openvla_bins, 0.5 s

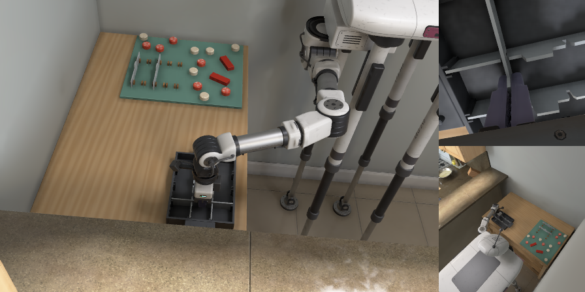R -49 162 1348, -8 67 74, 5 -74 67, 2. Base. Camera 1140, 8 -67 -74

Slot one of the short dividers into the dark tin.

128 130 130 128 128 128 31 128 128 128
